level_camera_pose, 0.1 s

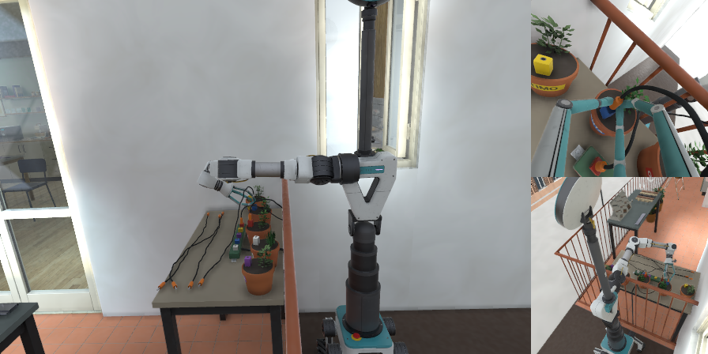R -103 592 1638, 82 53 19, 27 -8 -96, 5, tips 0 -19 197, 3 3 200, -3 2 200. Base. Camera 746, -2 27 96, 100 6 0
R474648659582553519527492404005t500500500i500500500m500500500 B500500500

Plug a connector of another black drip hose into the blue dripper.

R474652659582554518527492404074t500538483i449470460m552470460
